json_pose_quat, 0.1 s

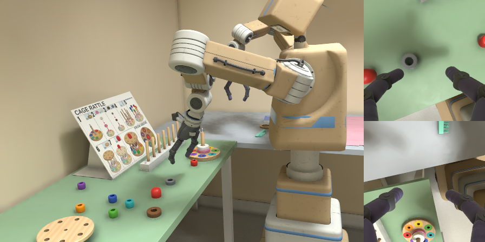R 326 -331 201, 0 0 -100, -97 26 0, 60, tips 0 -38 146, 0 38 146. L 399 217 94, 41 -15 -90, -34 -94 0, 58, tips 0 38 146, 0 -37 146. Base. Camera -51 1206 495, 39 -89 -24, -92 -39 -7
{"right": {"position": [0.326, -0.331, 0.201], "rotation": [0.001, 0.607, -0.794, 0.000], "gripper": 0.060, "thumb": [0.000, -0.038, 0.146], "index": [0.000, 0.038, 0.146]}, "left": {"position": [0.399, 0.217, 0.094], "rotation": [0.039, 0.960, -0.167, 0.219], "gripper": 0.058, "thumb": [0.000, 0.038, 0.146], "index": [0.000, -0.037, 0.146]}, "base": [0.000, 0.000, 0.000]}

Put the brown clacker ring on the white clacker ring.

{"right": {"position": [0.327, -0.330, 0.201], "rotation": [0.001, 0.607, -0.794, 0.001], "thumb": [0.000, -0.039, 0.146]}, "left": {"position": [0.397, 0.280, 0.088], "rotation": [0.013, 0.971, -0.084, 0.225], "gripper": 0.059}}
